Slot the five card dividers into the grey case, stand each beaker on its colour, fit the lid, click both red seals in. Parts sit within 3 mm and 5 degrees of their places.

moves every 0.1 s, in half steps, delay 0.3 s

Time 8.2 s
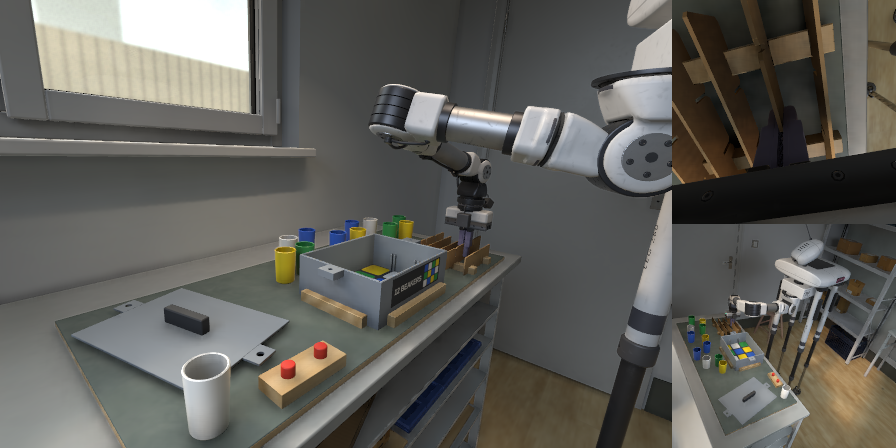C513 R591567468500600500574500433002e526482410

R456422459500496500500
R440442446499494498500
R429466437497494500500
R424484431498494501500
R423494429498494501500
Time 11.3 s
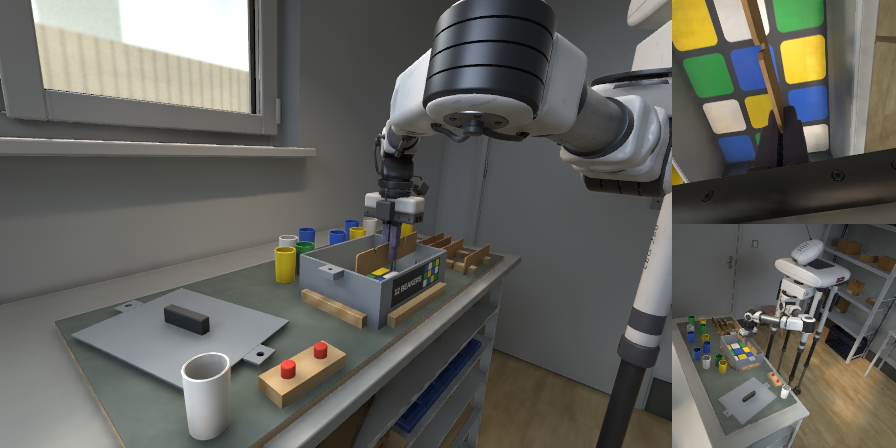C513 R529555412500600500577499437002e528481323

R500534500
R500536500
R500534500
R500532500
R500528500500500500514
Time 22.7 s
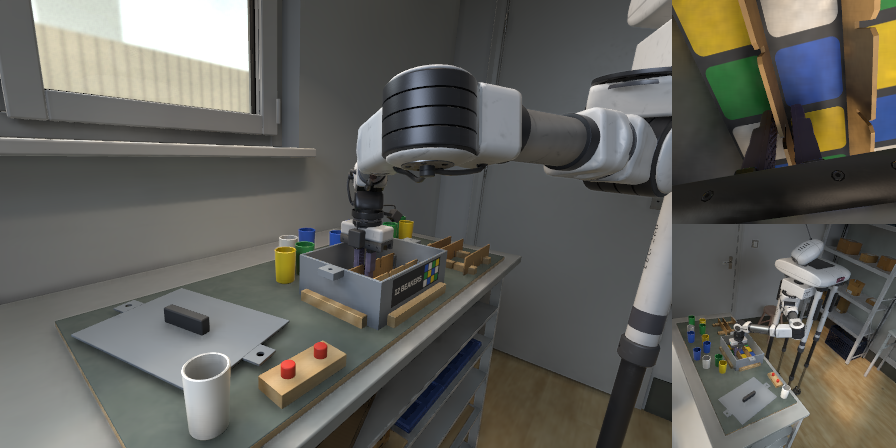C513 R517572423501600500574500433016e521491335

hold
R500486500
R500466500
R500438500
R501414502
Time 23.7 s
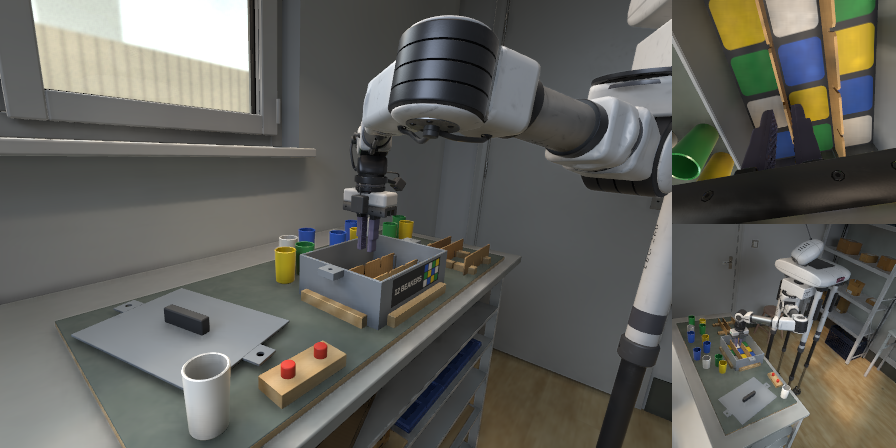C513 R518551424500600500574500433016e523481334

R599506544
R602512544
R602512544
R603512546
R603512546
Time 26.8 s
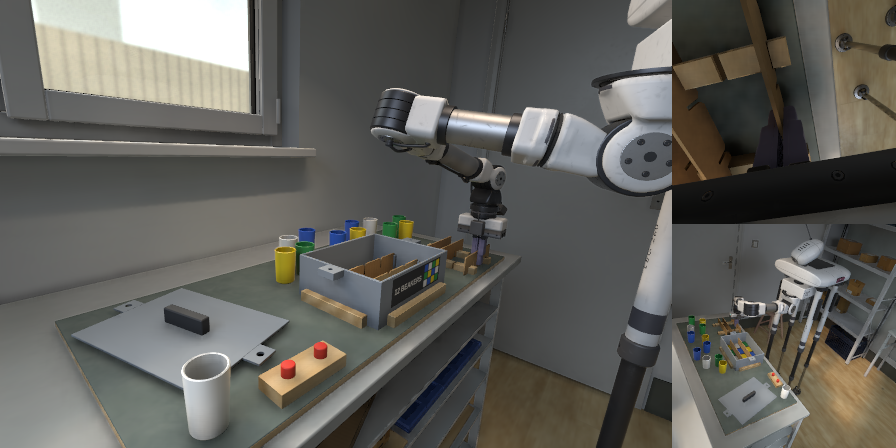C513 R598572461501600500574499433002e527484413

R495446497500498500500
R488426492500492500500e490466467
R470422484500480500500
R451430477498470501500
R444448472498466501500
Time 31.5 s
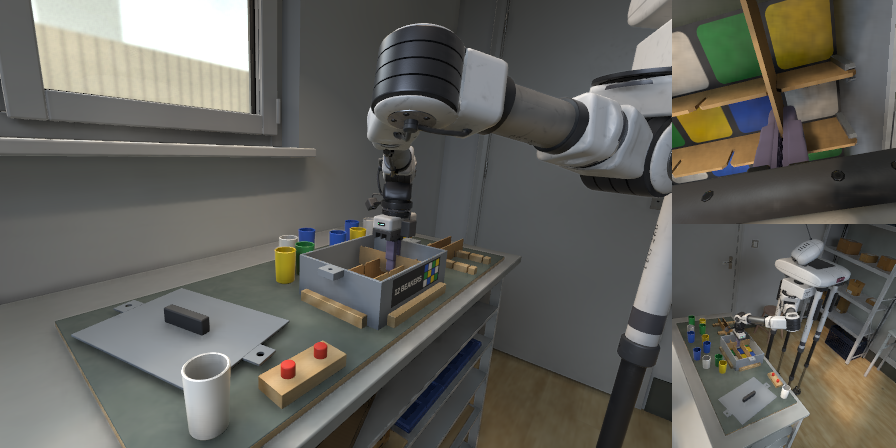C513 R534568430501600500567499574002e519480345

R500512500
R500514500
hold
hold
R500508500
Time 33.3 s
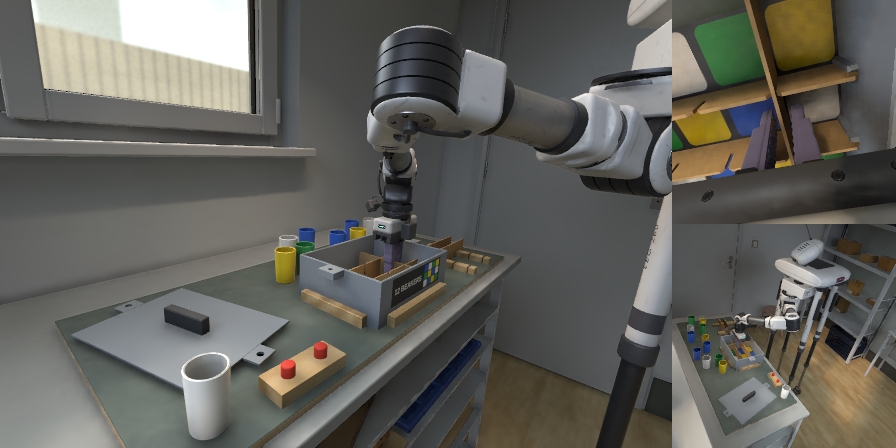C513 R534567430500600500567499574016e519481345

R520426517500518500500
R529456525500528500500
R535482531500534500500
R537496534500536500500
R540504534500538500500
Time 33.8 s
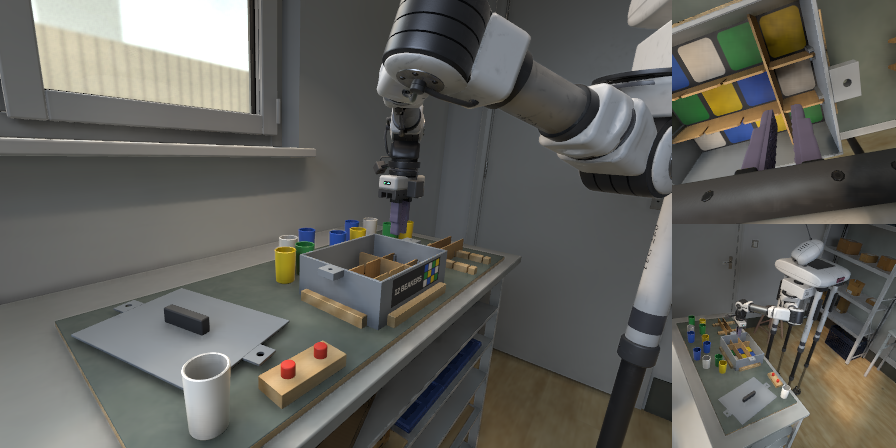C513 R537544432500600500574499567016e523470343

R539508533500538500500
R539510533500536500500
R539508533500536500500
R539508533500538500500
R537508534500538500500
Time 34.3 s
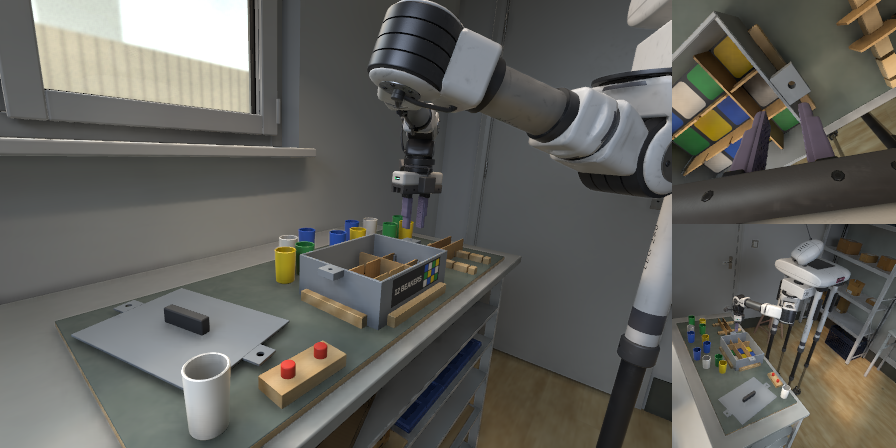C513 R548544441500600500593500538030e520470355

R539508535502536499500
R540508534502536499500
R540508531500536500500
R539506533500536500500
R539506533500538500500
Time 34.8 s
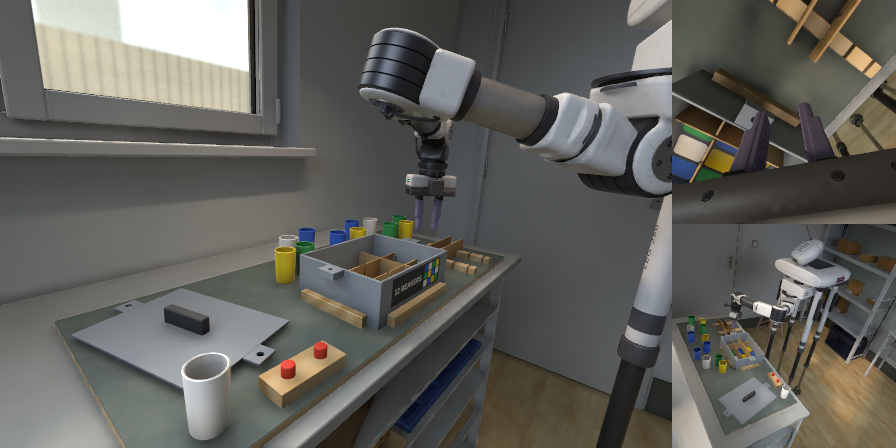C513 R558546450501600500600499504030e518473368

R539508533500538500500
R539510533500536500500
R539508533500536500500
R539508533500536500500
R539510533500536500500
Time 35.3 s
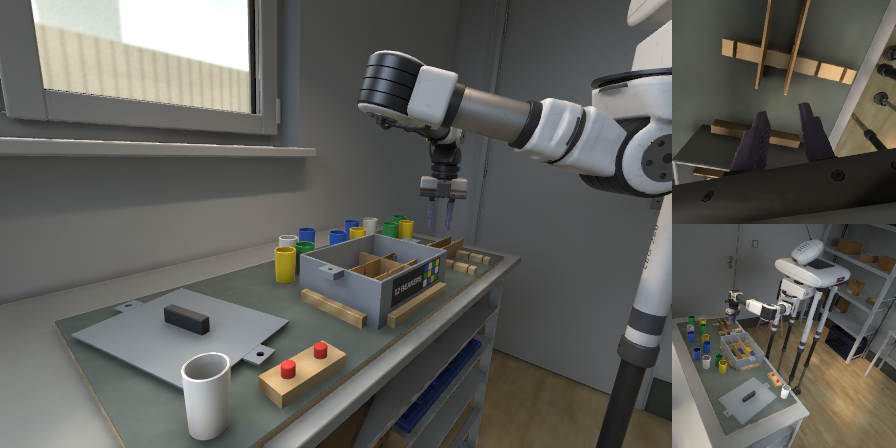C513 R569548459500600500595500469030e518476383

R538510531502534499500
R532510528502532499500
R523510520500524500500
R513508512500514500500
R507504505
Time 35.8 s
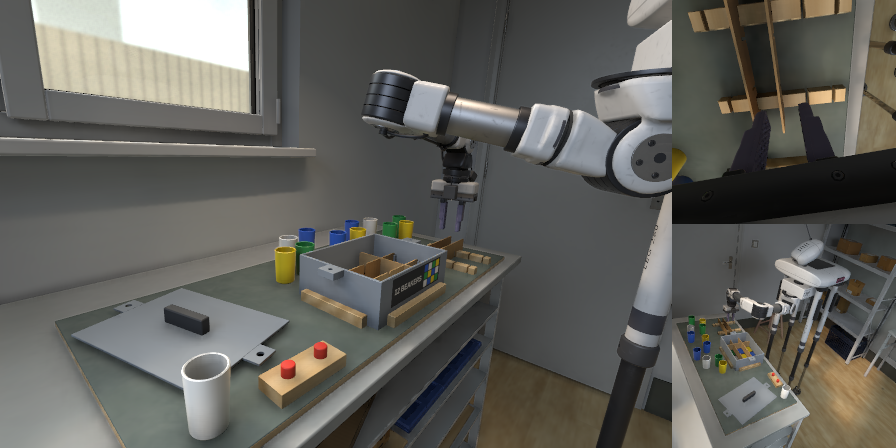C513 R579551467501600500580499439030e521479397

hold
R500500500
hold
R501502502500500500496
R501510507
R505524515
R506546522
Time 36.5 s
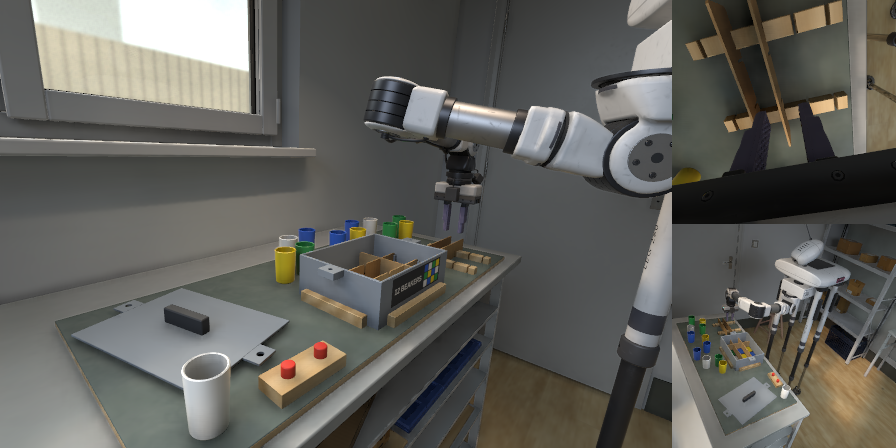C513 R582552470501600500574499432030e523480402

R507564526
R505568515500498500500
R501560504
R500544500
R500530500501500502474
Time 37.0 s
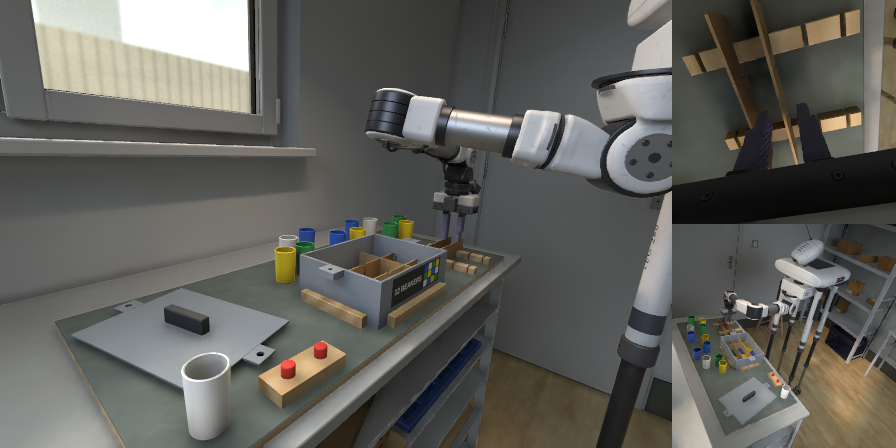C513 R583561474501600500574499432026e524485407

R500516500
R500506500
hold
hold
hold
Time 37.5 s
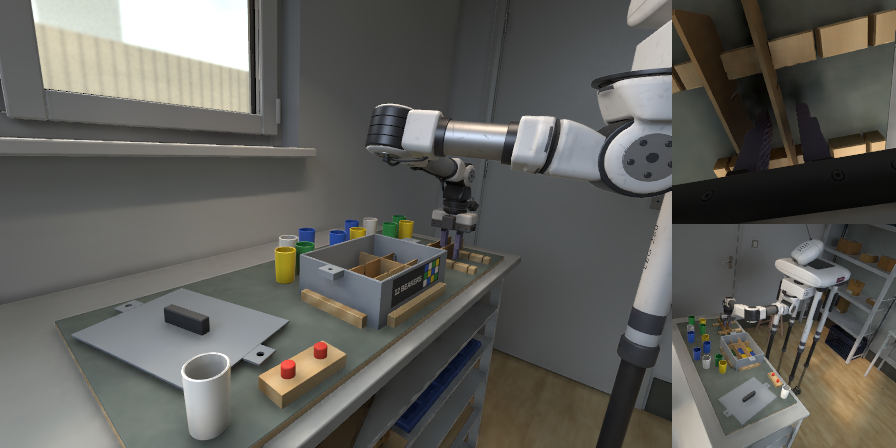C513 R584572474500600500574500433022e524491410

hold
R500500500
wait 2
R500488500
R500470500
R497442497e494476484
R492420494500496500500
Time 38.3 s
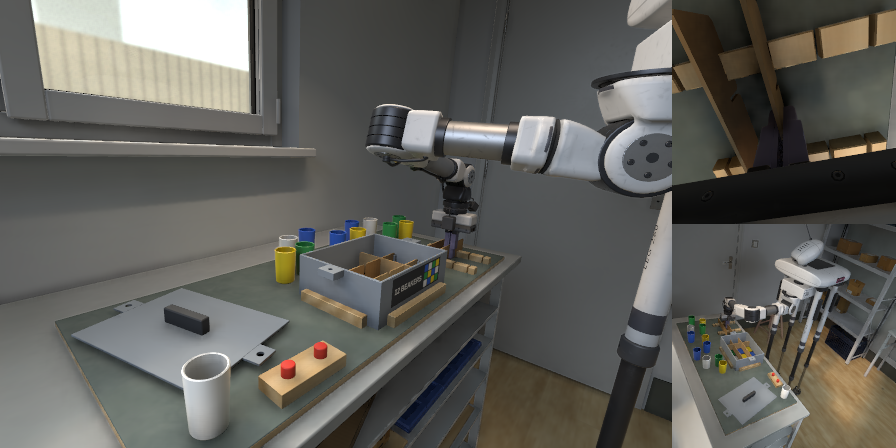C513 R584572474500600500574500433002e524491410

R478414477499484498500
R461420465499474498500
R451440453500468500500
R447462448500464500500
R444480448499464498500
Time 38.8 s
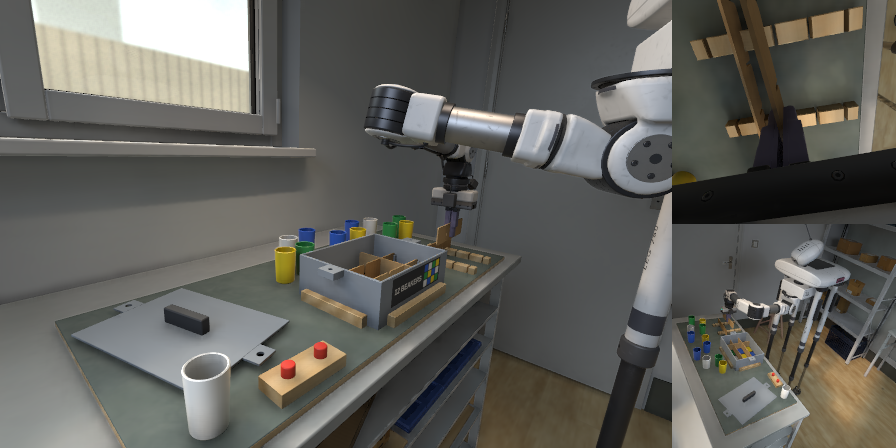C513 R580554471501600500579500439002e523483404

R444488448497464500500
R444494448498462501500
R447496448500462500500
R445496449500464500500
R444496448500464500500
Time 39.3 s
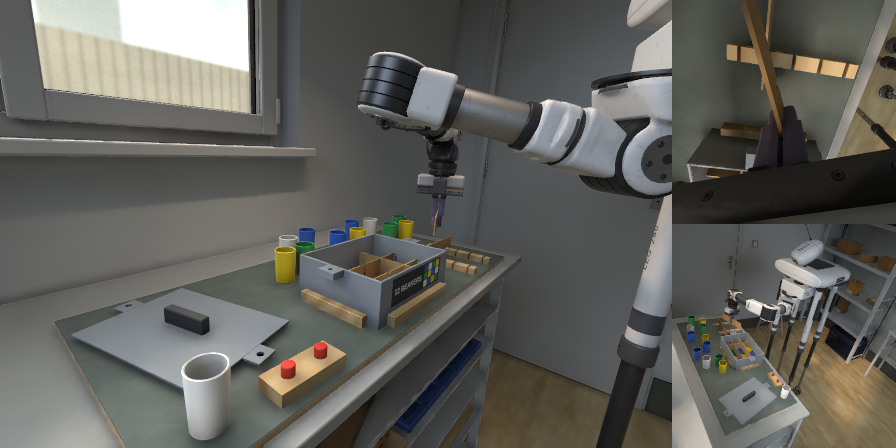C513 R565546457501600500595499469002e518476383

R444496448498464501500
R444496448498464501500
R444496448500464500500
R444496448500464500500
R444496448500464500500
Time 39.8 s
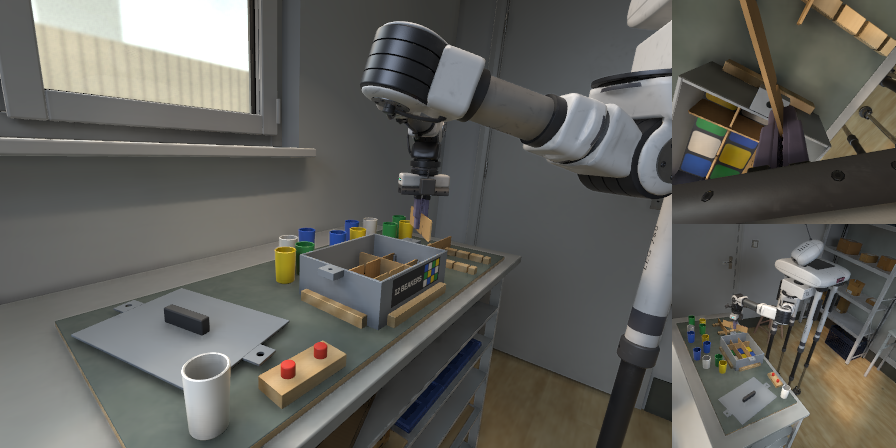C513 R550545443501600500600499503002e518474361

R445498449500462500500
R447500448498462501500
R446504447497464500500e518504445
R447508451500466500500
R455514457500470500500
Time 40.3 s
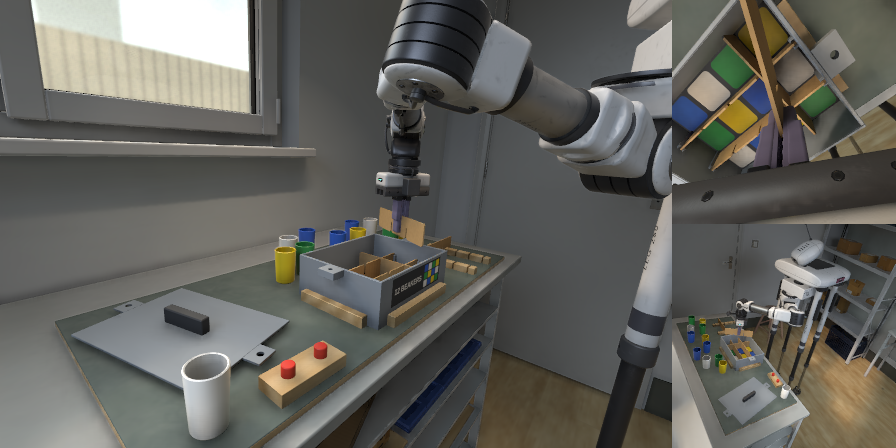C513 R535544429501600501593499537002e522472342

R468518469500478500500
R480518483500488500500
R492512494
R499504498
R502500499498500501500
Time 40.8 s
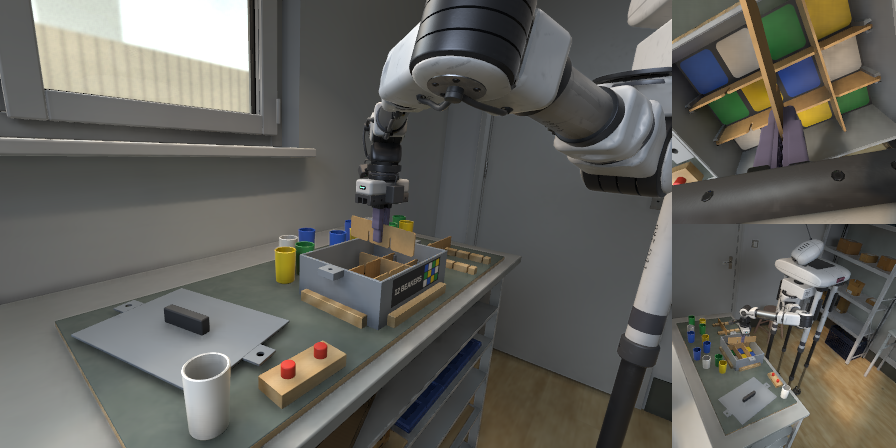C513 R523547419501600500580499560002e527474329

hold
hold
R500504500
R502508499
R502516499500498500500
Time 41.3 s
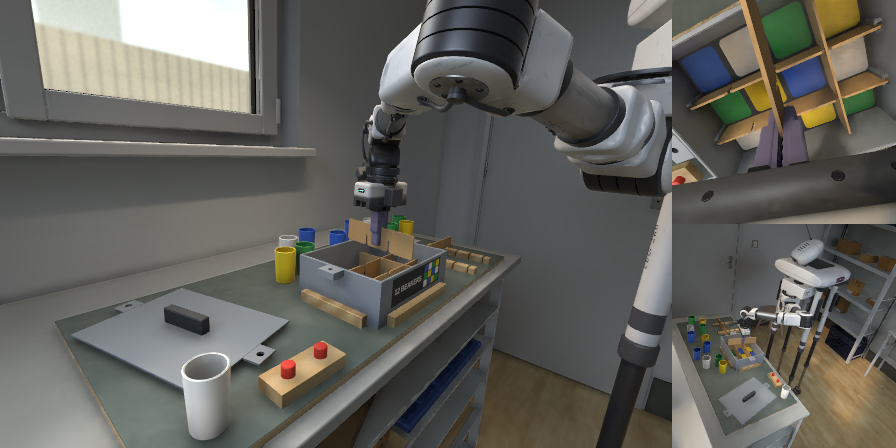C513 R523548418500600500579500561002e527474329

R500522500500494500500
R500524500500488500500
R500524500500482500500
R501524502500480500500
R500524500500480500500
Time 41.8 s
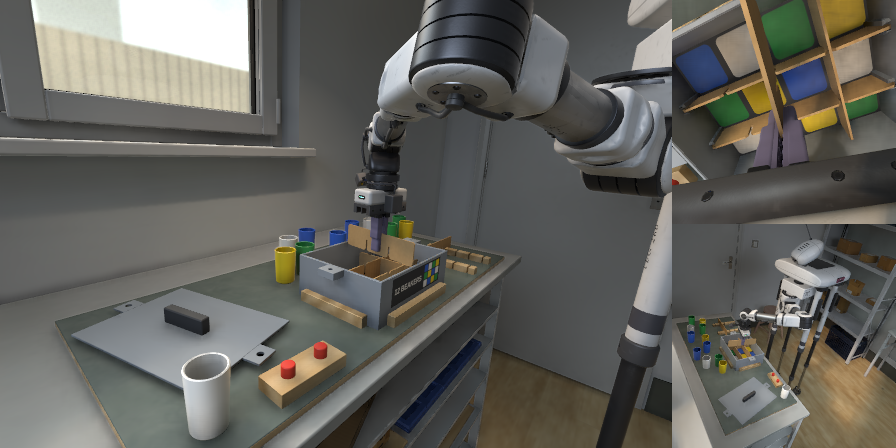C513 R523552418501600500577500564002e527475329

R500526500
R500528500
R500532500
R500534500
R500536500
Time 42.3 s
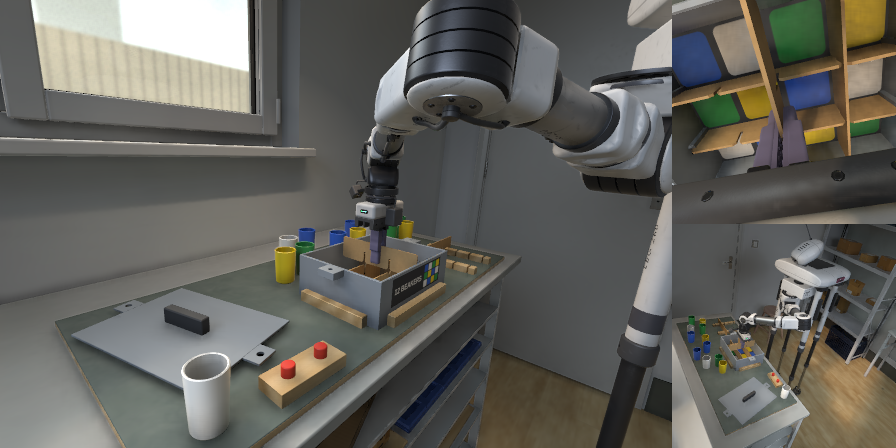C513 R523559418501600500567500574002e525478330

R500536500
R500532500
R500528500
R500522500
R500518500
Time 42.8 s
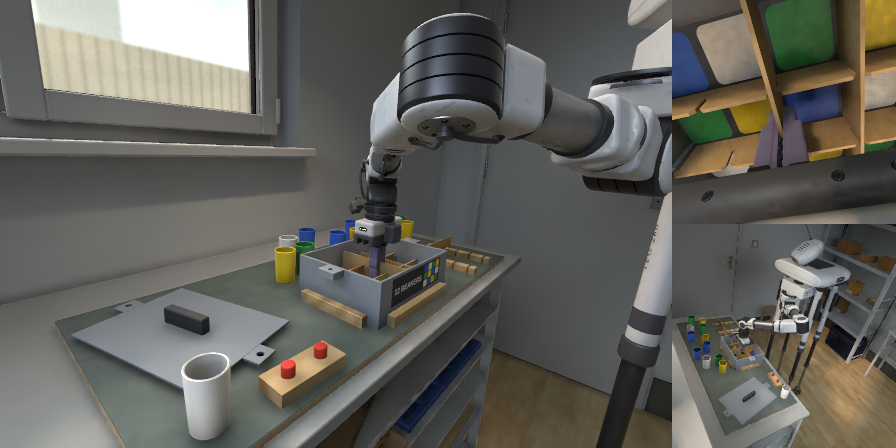C513 R523568418501600500567500574002e524482331

R500514500
hold
hold
R500508500
R500502500500498500514
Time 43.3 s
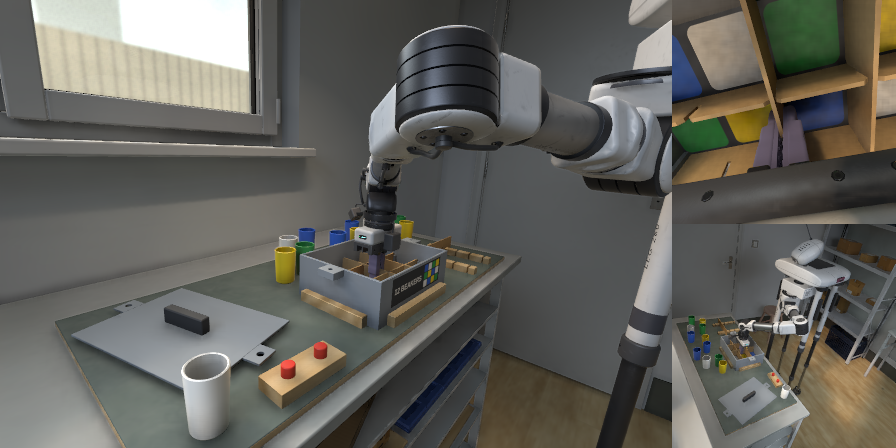C513 R523571418500600500567500574002e523485332

hold
hold
hold
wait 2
R500496500
R500486500
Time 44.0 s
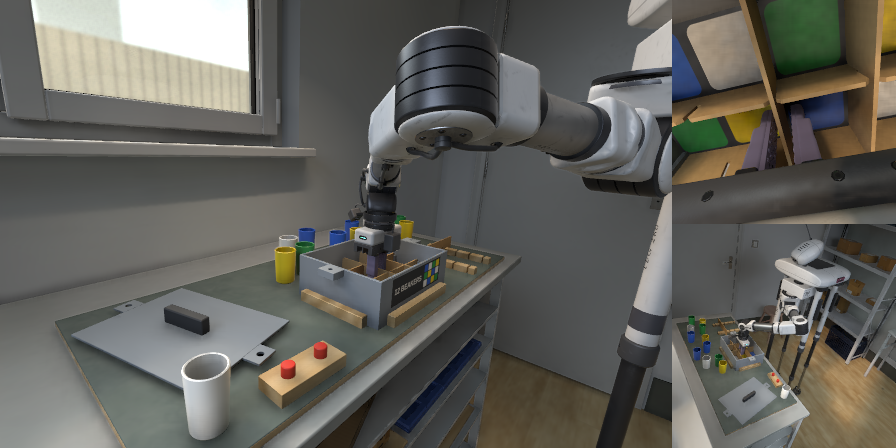C513 R523572418500600500567500574016e523485332

R500470500
R500442500
R501418502502502499500
R503402503500504500500
R508402509500508500514
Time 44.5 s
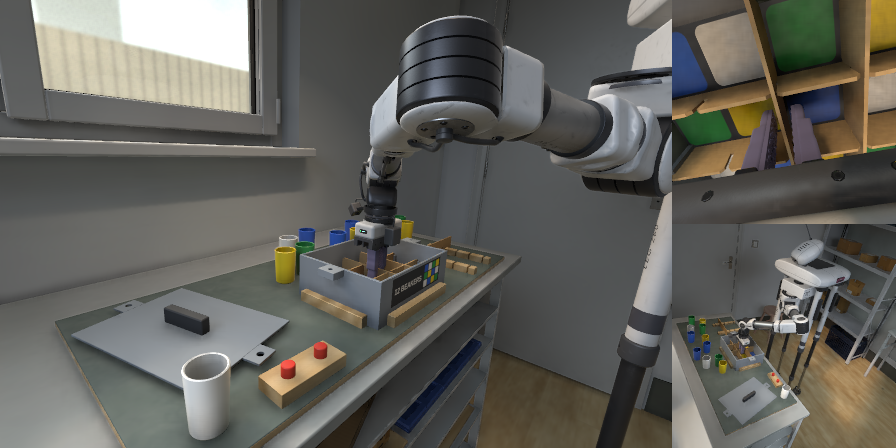C513 R523567418500600500567500574016e524483331

R520426523500518500500
R531456536500526500500
R538482547499534498500
R542498548499536498500
R542506548500538500500e476516552
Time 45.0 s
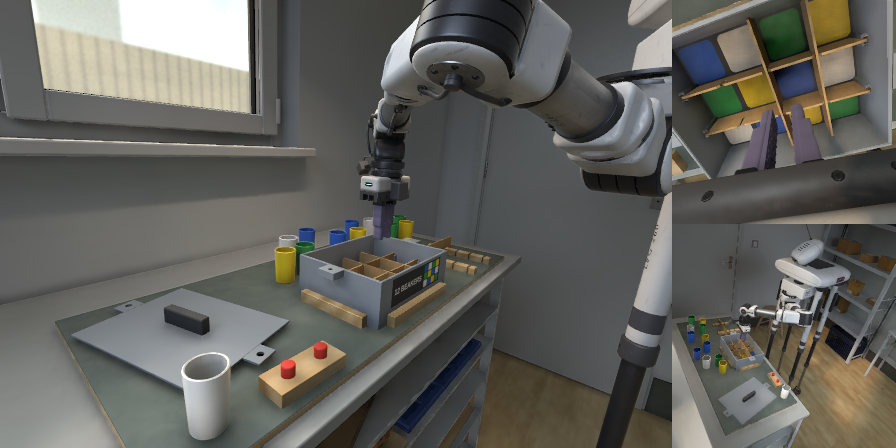C513 R526544421500600500574500567017e527471331

R542508548500538500500
R542508548502536499500
R542508548502536499500
R542508548500538500500
R542508548500538500500
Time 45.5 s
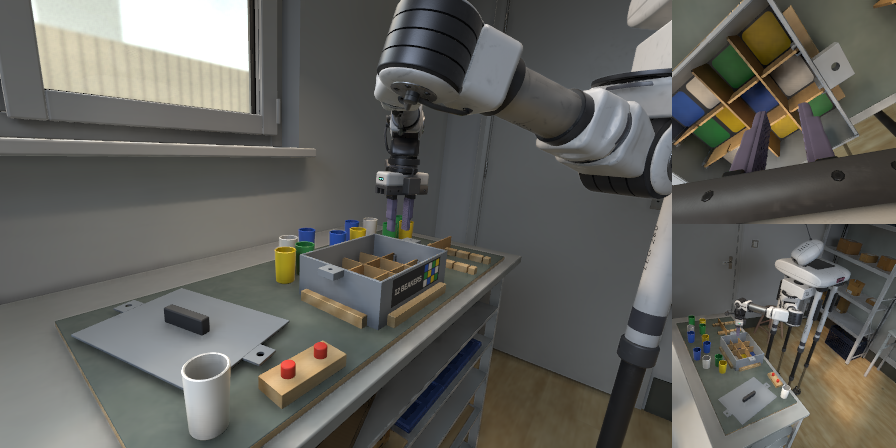C513 R538544434500600500592500538030e521472345

R540508550500536500500
R540506550500536500500
R542506548500538500500
R543508547502538499500
R543508547502536499500
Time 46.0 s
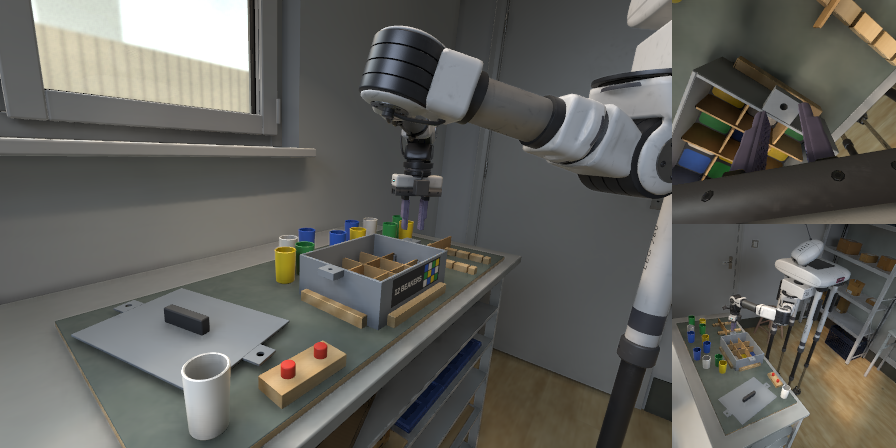C513 R549546447500600499600500504030e518475362

R542508548500536500500
R540508550501536502500
R542508548503536500500
R541508547502538499500
R541510547500538500500
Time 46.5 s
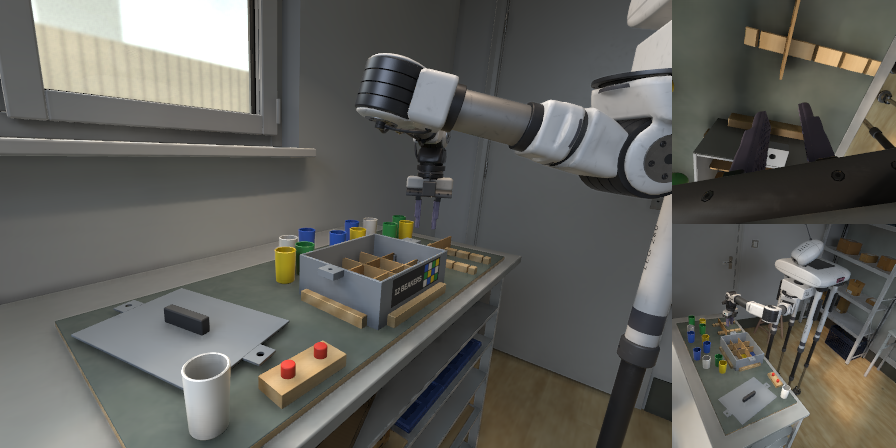C513 R561548460501600499595499469030e517477380

R539510545500534500500
R535510541500530500500
R526508530500522500500
R516508518500514500500
R507506508
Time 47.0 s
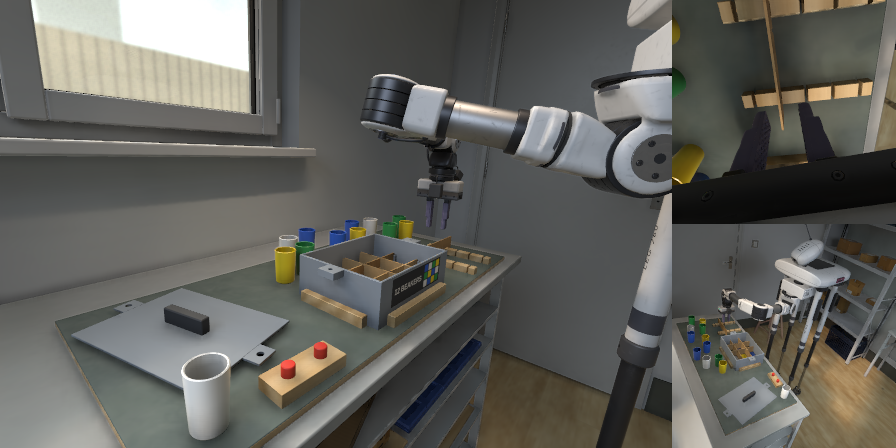C513 R572551473501600500580499439030e521480397

hold
hold
R502510506500500500496
R506524513
R509548519
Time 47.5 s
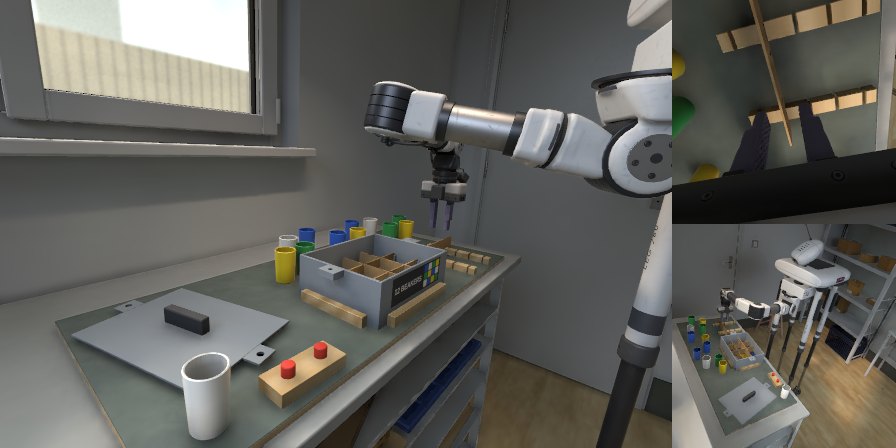C513 R575552476500600500574499433030e523482403

R507566523
R505568515
R502558506
R500544500
R500530500503500500474
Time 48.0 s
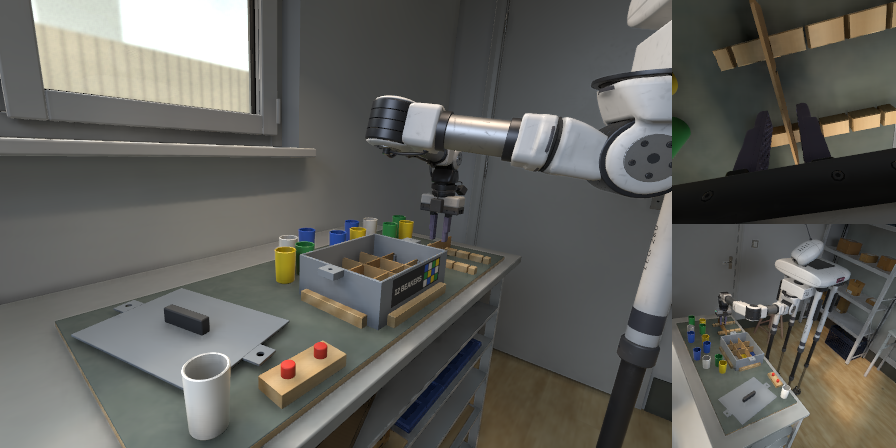C513 R576564481501600499574499433026e524487408

R500516500
hold
R500502500
hold
hold
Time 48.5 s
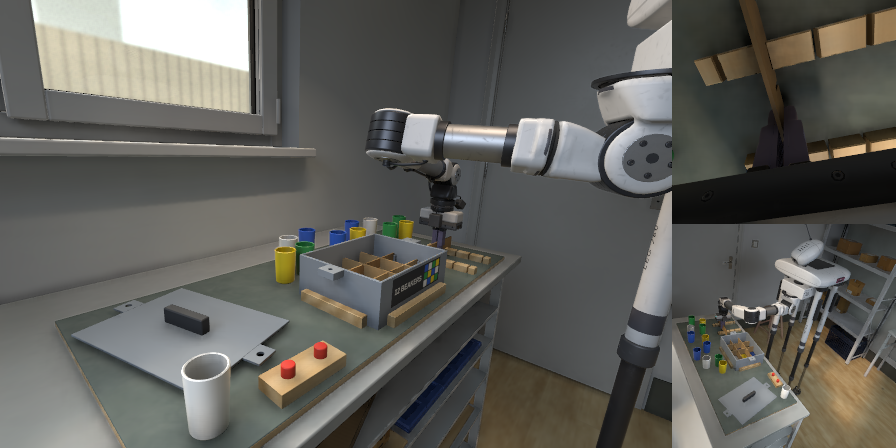C513 R576572481500600500574500433002e524492409

R500488500
R500468500
R499438498500498500500
R495414494499496498500
R484404482499490498500
R471406464500482500500e486458451
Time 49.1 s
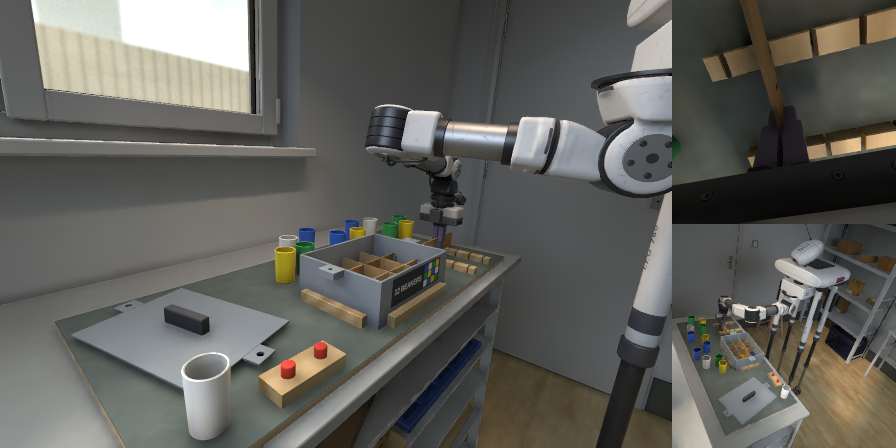C513 R576568481500600500574500433002e524491409

R457426447498474501500e481464432
R445450434497466500500e479468415
R440474431499462498500
R438490429500462500500
R438496429500462500500
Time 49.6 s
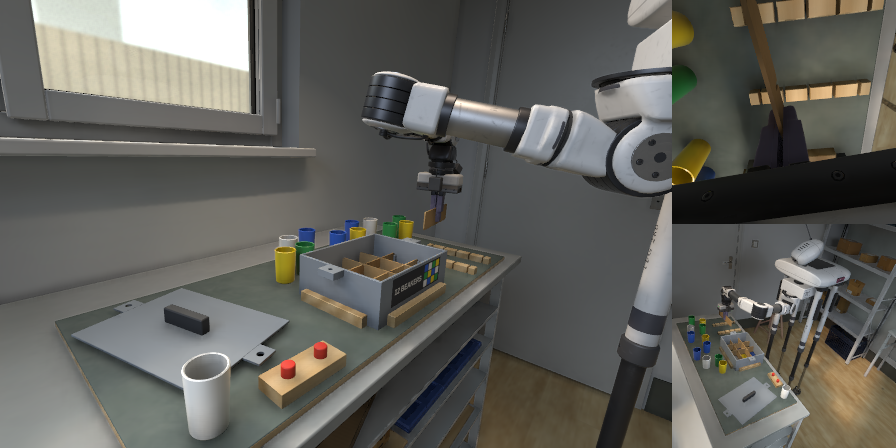C513 R569545472500600500584500446002e521479398

R440500428498462501500
R440502428498462501500
R438502429500462500500
R438500429499462498500
R440500428499462498500
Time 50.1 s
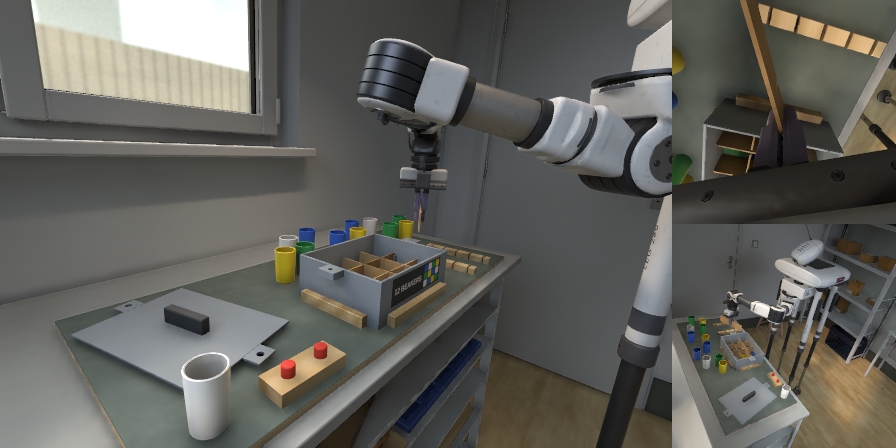C513 R552542452500600500598500479002e517475372

R441500429498462501500
R441500429498462501500
R438500429500462500500
R438500429500462500500
R440504428498462501500
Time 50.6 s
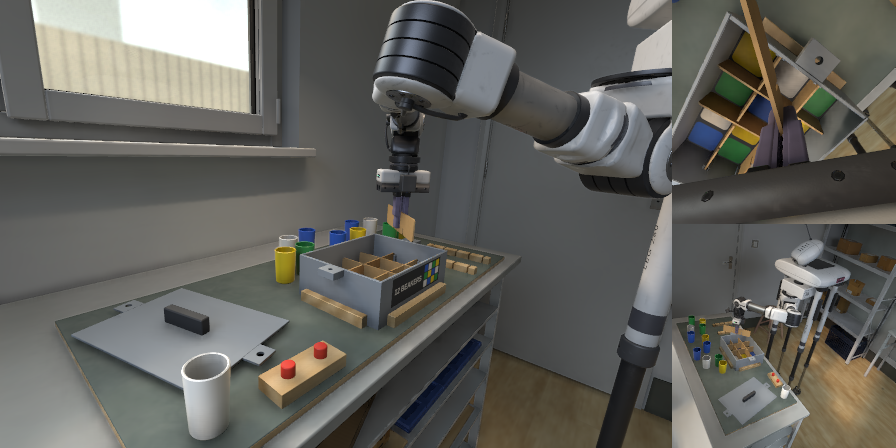C513 R536543433501600500599499515002e521474346

R441506429498464501500
R444512432500464500500
R448518440500468500500
R463522458500478500500e515514471
R480522477498488501500e505516485
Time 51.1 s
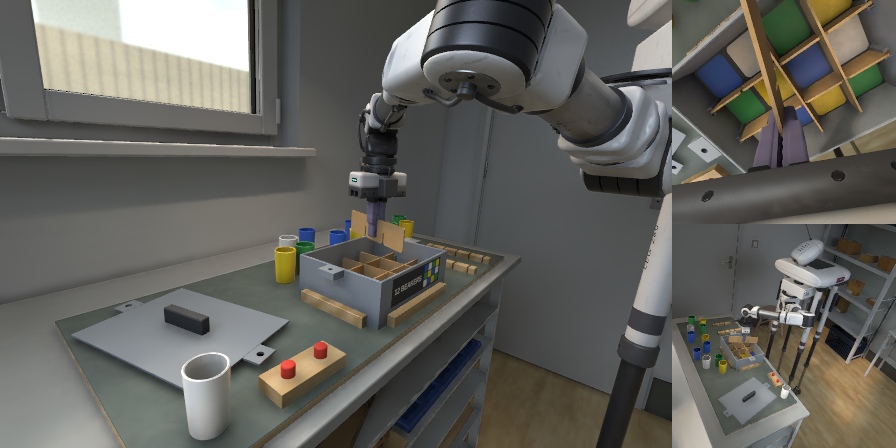C513 R519543414500600500587499549002e529473326

R492514491
R497504497500498500500
hold
hold
R501502502
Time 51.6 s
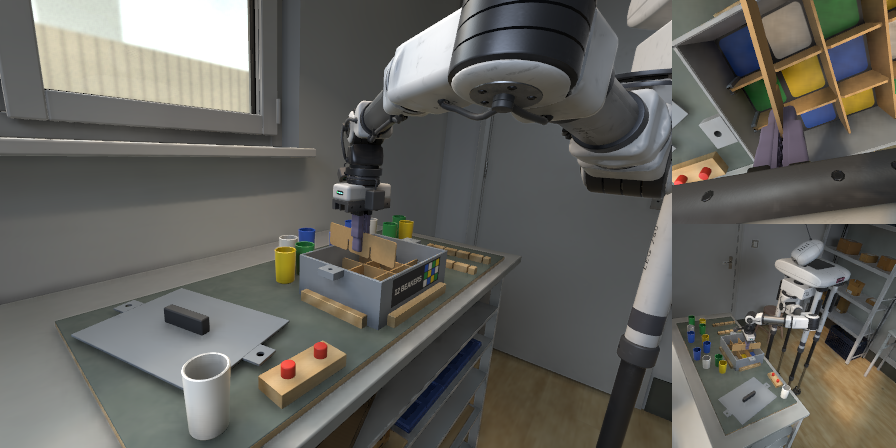C513 R512548406500600500579500561002e532477319

R501508502
R502516499500498500500
R502522499500496500500
R500524500500488500500
R498524501500482500500
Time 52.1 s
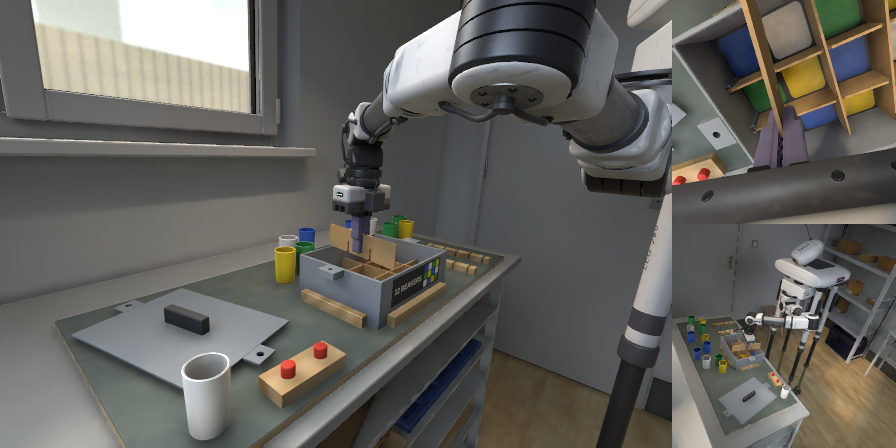C513 R512549406501600500579499562002e532477319

R500524500500480500500
R500524500500480500500
R500526500
R500528500
R500532500
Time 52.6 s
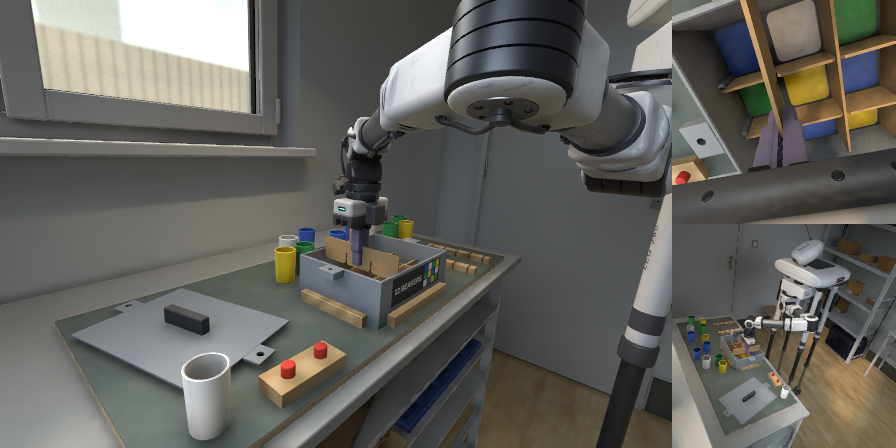C513 R512556406501600500570499572002e532479319

R500534500
R500536500
R500536500
R500532500
R500528500
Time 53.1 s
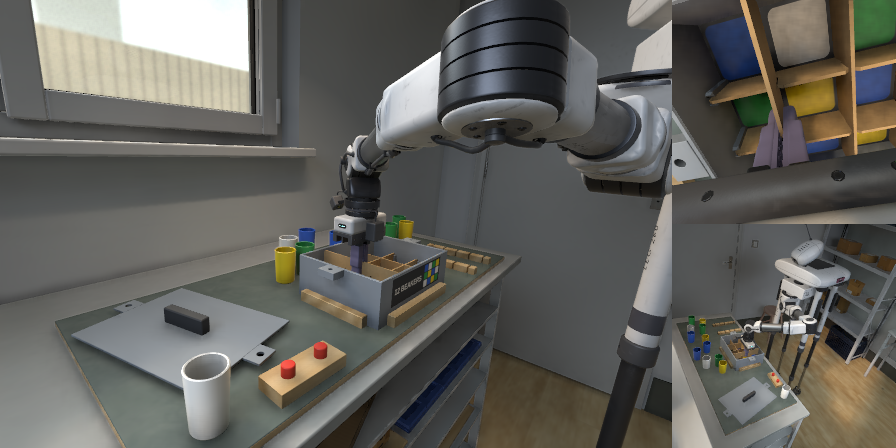C513 R512564406501600500567499574002e530483320

R500522500
R500518500
R500512500
R500512500
hold
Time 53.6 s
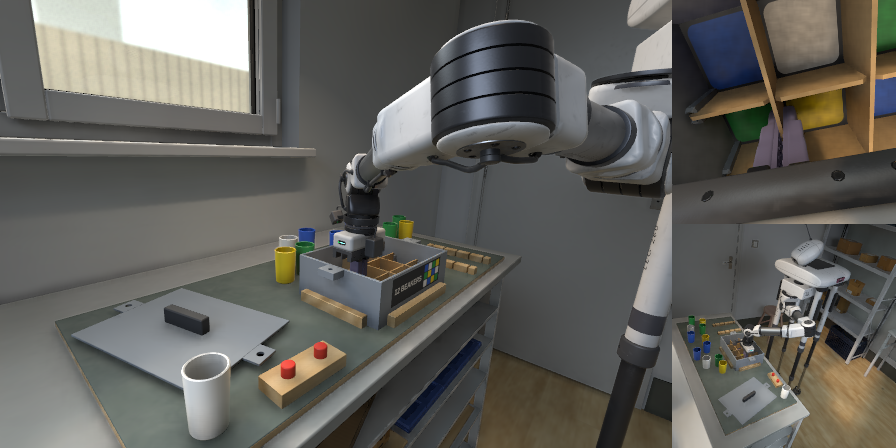C513 R512571406501600500567499574002e529487320

hold
R500506500
R500502500500498500514
hold
R500500500500500500500
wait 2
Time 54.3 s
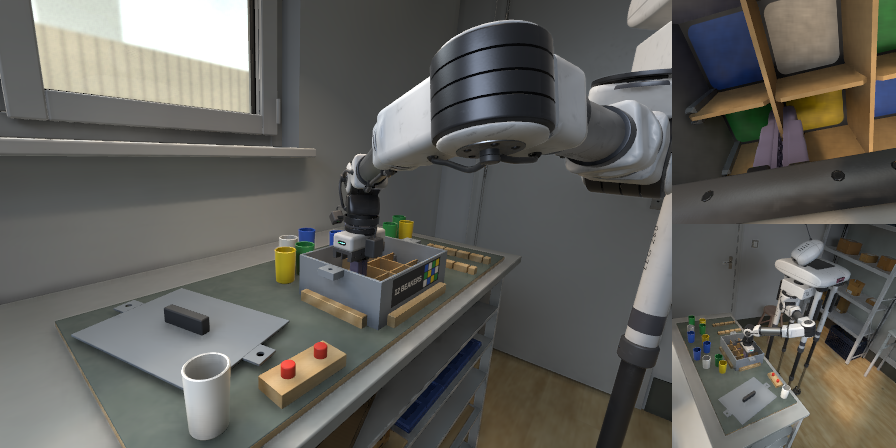C513 R512571406500600500567499574002e529487320

hold
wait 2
R500498500
R500488500
R500470500
R500444500
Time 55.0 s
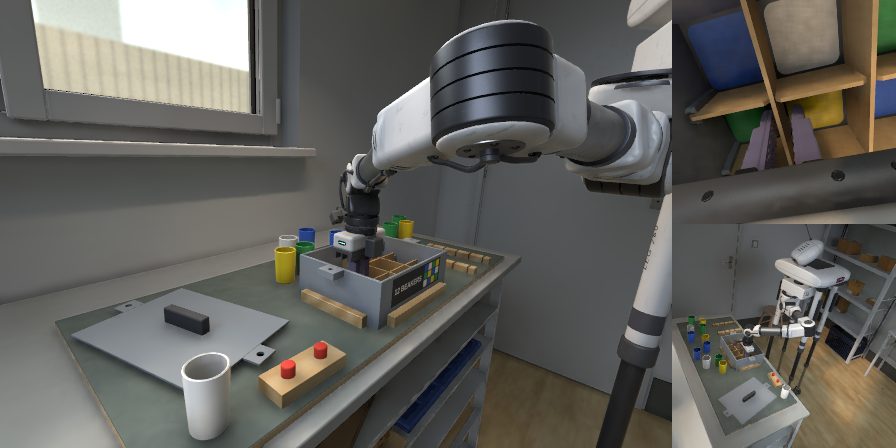C513 R512571406500600500567499574016e529487320

R500420500
R497404503
R492402512500500500508
R478428532
R464458553497500500500
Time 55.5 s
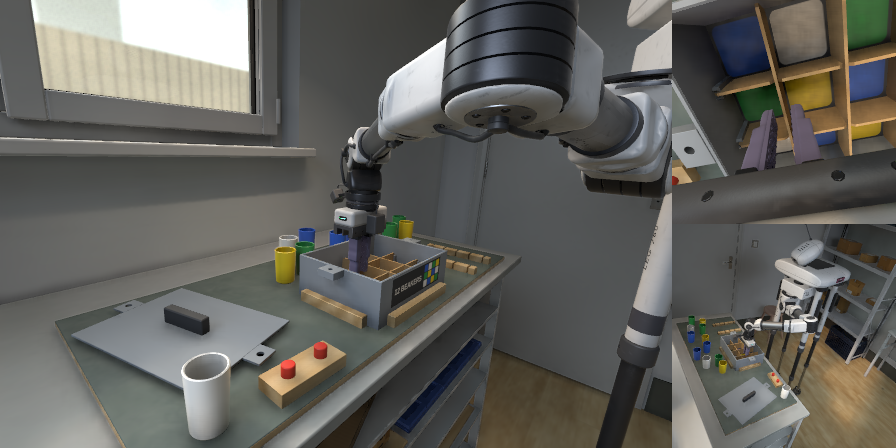C513 R512557406500600500567500574016e531481319

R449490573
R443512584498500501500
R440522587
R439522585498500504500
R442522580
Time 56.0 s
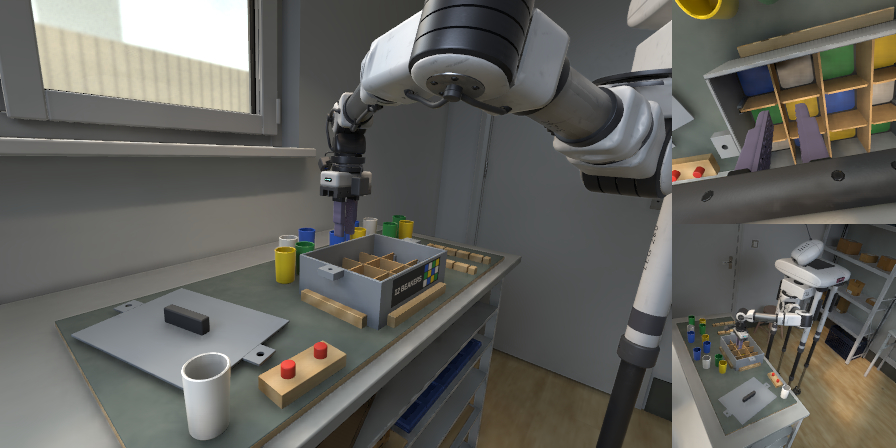C513 R503544419500600499567501574024e527473330

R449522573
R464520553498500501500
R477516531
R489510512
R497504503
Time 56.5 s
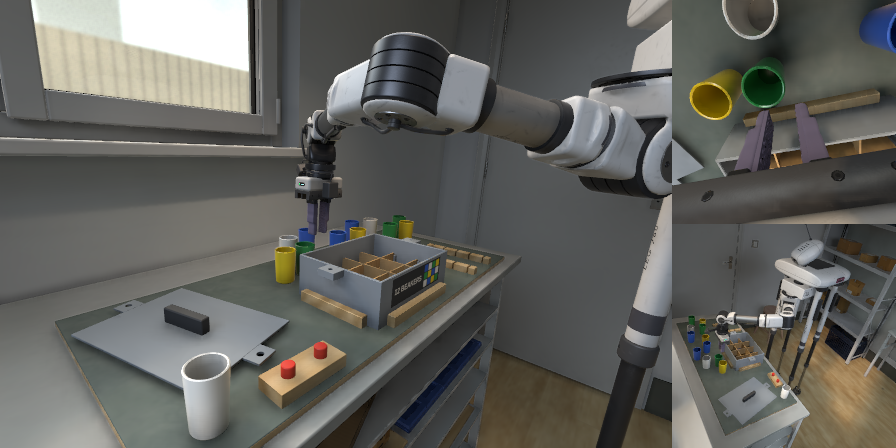C513 R489549440499600498567502574024e518479354

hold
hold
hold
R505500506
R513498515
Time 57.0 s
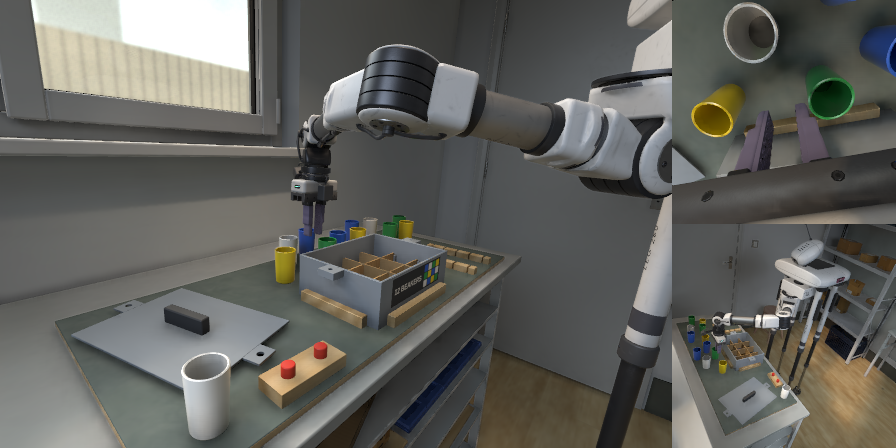C513 R487551443498600497567503574024e517481360

R526498527
R538496538
R542498543
R540500542
R529504530
R517506517
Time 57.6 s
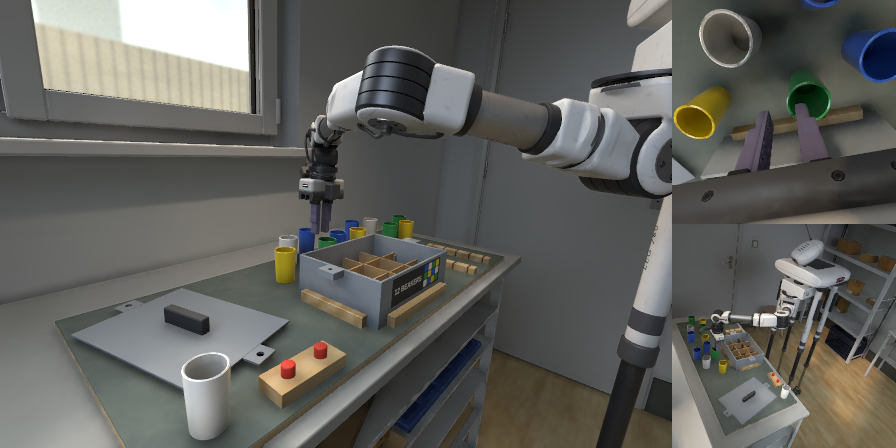C513 R492550448498600497567503574024e516480363

R507504508
R503502503
hold
hold
R499510498
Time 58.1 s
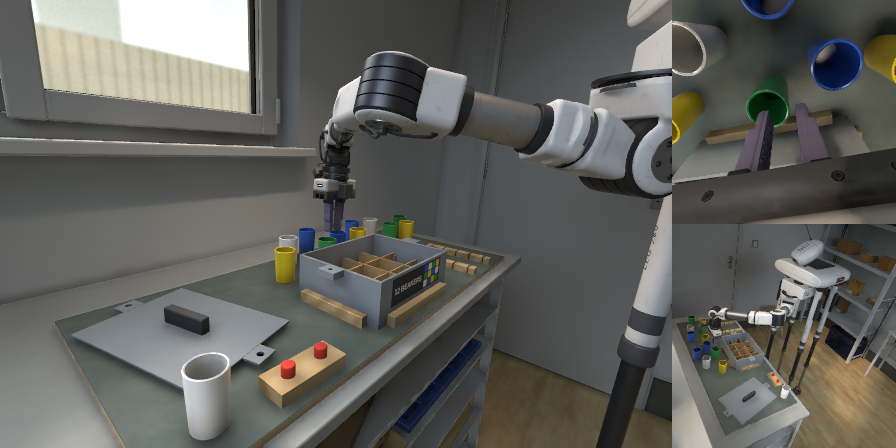C513 R499551455498600497567503574024e516480369

R499522498
R500534500
R500542500
R500536500
R500524500501500502476
